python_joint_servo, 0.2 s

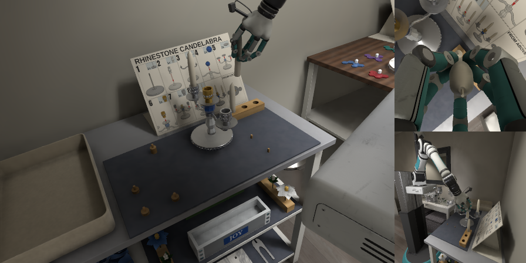R joints 35 42 90 45 44 42, 655 -263 1101, 44 30 -85, -23 -87 -43, 19, tips 0 -18 146, 17 -5 146, 10 13 147, -11 15 146, -15 -5 146. Torso joints 859. Base. Camera 85 414 1437, 63 -50 -59, -68 -73 -10
arm.servo_j([0.611, 0.738, 1.579, 0.791, 0.776, 0.737])
arm.gripper.move(0.019)
arm.move_thumb(0.000, -0.018, 0.146)
arm.move_index(0.017, -0.005, 0.146)
arm.move_middle(0.010, 0.013, 0.147)
arm.move_ring(-0.011, 0.015, 0.146)
arm.move_little(-0.015, -0.005, 0.146)
torso.move(0.859)
base.move(0.000, 0.000, 0.000)

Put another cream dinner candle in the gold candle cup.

arm.servo_j([0.540, 0.615, 1.680, 0.743, 0.737, 0.874])
arm.gripper.move(0.004)
arm.move_thumb(0.000, -0.006, 0.140)
arm.move_index(-0.001, 0.000, 0.135)
arm.move_middle(-0.002, -0.003, 0.135)
arm.move_ring(0.000, 0.000, 0.136)
arm.move_little(0.001, 0.001, 0.135)
